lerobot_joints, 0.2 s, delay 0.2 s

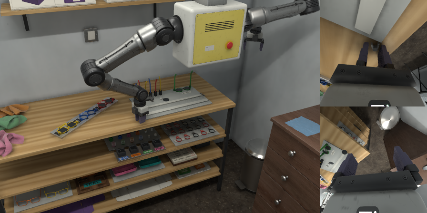R joints 53 111 -79 129 85 -64 56, 241 -520 306, 0 0 -100, -57 -82 0, 94. L joints 19 65 -91 122 21 -58 4, 162 307 13, 0 0 -100, -96 -27 0, 27. Torso joints 499. Base. Camera -1198 810 959, 78 -36 -51, -42 -91 0
{"right_j1.pos": 52.9, "right_j2.pos": 111.2, "right_j3.pos": -78.8, "right_j4.pos": 129.4, "right_j5.pos": 84.8, "right_j6.pos": -63.6, "right_j7.pos": 55.6, "right_grip.pos": 100, "left_j1.pos": 18.9, "left_j2.pos": 65.3, "left_j3.pos": -90.9, "left_j4.pos": 121.9, "left_j5.pos": 21.0, "left_j6.pos": -58.3, "left_j7.pos": 4.4, "left_grip.pos": 29, "t1.pos": 499.0, "forward.pos": 0.0, "left.pos": 0.0, "turn_left.pos": 0.0}

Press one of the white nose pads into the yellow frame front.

{"right_j1.pos": 52.9, "right_j2.pos": 111.2, "right_j3.pos": -78.8, "right_j4.pos": 129.5, "right_j5.pos": 84.8, "right_j6.pos": -63.6, "right_j7.pos": 55.6, "right_grip.pos": 100, "left_j1.pos": 18.8, "left_j2.pos": 65.4, "left_j3.pos": -90.9, "left_j4.pos": 122.0, "left_j5.pos": 20.9, "left_j6.pos": -58.3, "left_j7.pos": 4.5, "left_grip.pos": 23, "t1.pos": 499.0, "forward.pos": 0.1, "left.pos": 0.1, "turn_left.pos": 0.0}
